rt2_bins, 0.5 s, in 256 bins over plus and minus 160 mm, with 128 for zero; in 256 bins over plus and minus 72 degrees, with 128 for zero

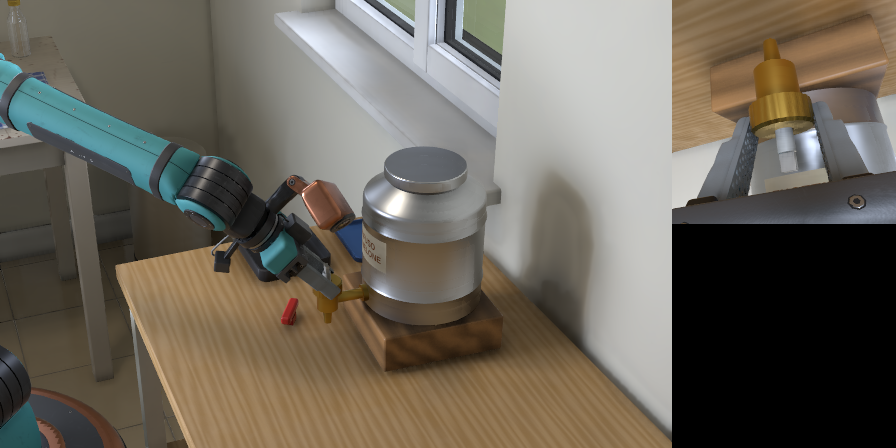R 677 -129 965, 68 16 -72, -23 97 0, 42. Camera 767 -1520 1843, -5 87 -49, 100 5 -1

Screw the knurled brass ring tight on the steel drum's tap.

0 129 127 127 128 128 85 181
